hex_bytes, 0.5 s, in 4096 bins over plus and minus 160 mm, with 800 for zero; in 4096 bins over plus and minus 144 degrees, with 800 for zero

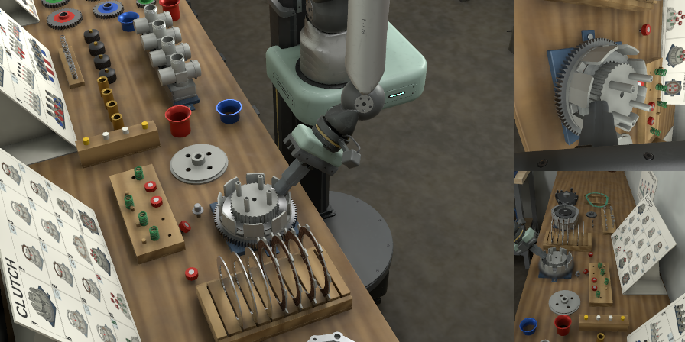R 2 953 975, -66 71 -25, -66 -71 -25, 0. Base. Camera 1024, -3 68 73, 100 5 0

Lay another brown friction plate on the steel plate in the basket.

8007E76ED7B6804801FFF800800800
